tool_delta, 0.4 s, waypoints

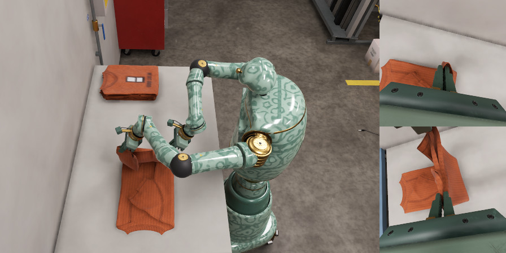R -31 1320 1039, -56 83 -2, -3 0 100, 6. L -246 1323 1027, -54 84 -1, -3 -1 100, 3. Base. Camera 1563, 4 75 67, 100 -5 0

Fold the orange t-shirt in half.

R500500499500500500501 L500500499500500500497 B492542500
